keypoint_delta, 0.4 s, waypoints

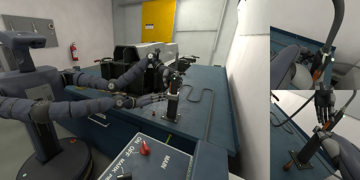R 110 380 614, 64 75 19, 71 -66 24, 28, tips 56 104 74, 26 140 101, 5 153 102, -17 144 98, -40 123 85. L 215 251 647, 3 70 -71, -100 0 -4, 62, tips 15 -9 125, 21 -85 126, 4 -85 126, -12 -85 122, -27 -88 110. Camera 463, 0 40 92, 100 -1 0

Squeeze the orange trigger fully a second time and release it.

R500494500507493503485517495t500500501i500503496m499489511r500500500l500500500 L499501506501500496513500504t500504500i500496500m500496500r500496500l500496499
